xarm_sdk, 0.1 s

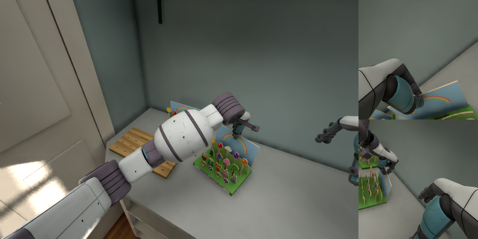R 546 -391 323, 0 0 -100, 100 0 0, 119, tips 21 -14 152, 30 130 154, 6 130 155. L 762 -176 183, 11 -6 -99, -86 49 -13, 0, tips 21 -49 153, 25 -66 155, 9 -56 78. Base. Head 7 37. Camera 187 11 685, 79 10 -61, 13 -99 0
right.set_servo_cartesian([546.0, -390.9, 323.1, 180.0, 0.0, 90.0])
right.set_gripper_position(850)
right.move_thumb(21.3, -13.5, 151.9)
right.move_index(30.0, 129.6, 153.6)
right.move_middle(5.7, 130.2, 154.5)
left.set_servo_cartesian([761.8, -176.5, 183.2, -172.8, 0.2, -119.7])
left.set_gripper_position(0)
left.move_thumb(21.3, -48.7, 152.7)
left.move_index(24.9, -65.9, 154.8)
left.move_middle(8.7, -55.6, 78.1)
base.move(0.0, 0.0, 0.0)
head.move(7.3, 37.4)

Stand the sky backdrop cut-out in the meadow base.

right.set_servo_cartesian([546.0, -391.0, 323.0, 180.0, 0.0, 90.0])
left.set_servo_cartesian([762.2, -176.4, 181.1, -173.0, 0.0, -119.4])
left.move_thumb(24.2, -63.6, 146.8)
left.move_index(27.5, -50.9, 148.9)
left.move_middle(8.7, -55.6, 78.0)
